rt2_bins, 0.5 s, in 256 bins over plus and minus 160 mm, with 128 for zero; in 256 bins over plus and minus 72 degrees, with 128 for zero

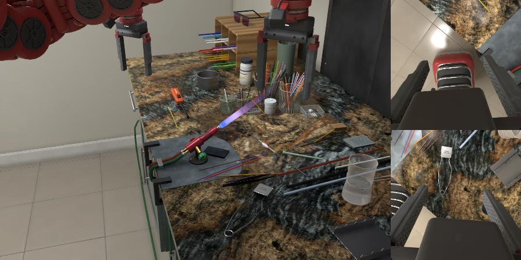R 482 -562 288, 0 0 -100, 0 -100 0, 80. L 624 -73 199, 0 0 -100, 0 -100 0, 80. Camera -215 -796 597, 74 47 -48, 52 -85 -3

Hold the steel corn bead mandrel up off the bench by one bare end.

0 140 126 107 125 126 140 128 128 128 128 128 128 128 0
